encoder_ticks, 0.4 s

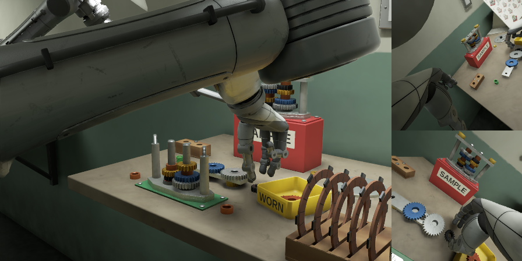R joints 103 29 -87 80 -103 58 -123, 653 117 41, 0 0 -100, 92 39 0, 35, tips 14 25 134, 25 76 135, 7 76 135, -11 43 72. L joints 18 85 21 125 84 -95 37, 500 480 189, 0 0 -100, -100 0 0, 104, tips 9 10 133, 25 -112 135, 6 -113 135, -11 -113 131. Torso joints 506. Camera 236 -559 303, 38 90 -23, 92 -39 -1
3217,2381,1063,2953,876,2712,646,35,14,25,134,25,76,135,7,76,135,-11,43,72,2250,3011,2281,3469,3004,972,2473,104,9,10,133,25,-112,135,6,-113,135,-11,-113,131,506

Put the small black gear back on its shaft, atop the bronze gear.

3203,2374,1053,2959,853,2699,665,34,14,26,134,26,76,135,7,75,135,-11,44,71,2250,3011,2282,3469,3003,972,2473,104,9,10,133,25,-112,135,6,-113,135,-11,-113,131,506
